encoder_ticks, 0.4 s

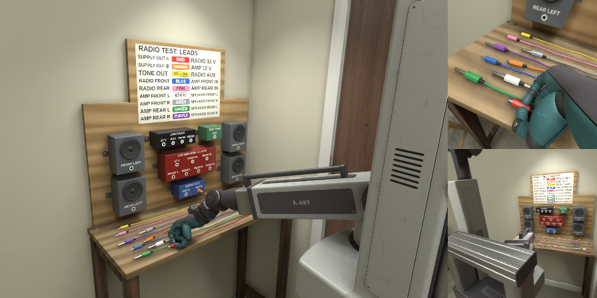R joints -22 73 35 28 -38 2, 573 316 848, -18 44 -88, 97 24 -8, 0, tips 18 40 104, 19 59 102, 7 33 79, -8 30 72, -17 31 63. Torso joints 679. Base. Camera -273 644 1419, 83 -50 -24, -51 -86 2
1792,2875,35,2368,1619,2072,0,18,40,104,19,59,102,7,33,79,-8,30,72,-17,31,63,679,0,0,2048

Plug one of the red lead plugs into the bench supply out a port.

1792,2908,24,2351,1590,2096,0,23,67,79,25,36,83,7,32,73,-8,28,66,-16,30,59,679,0,0,2048
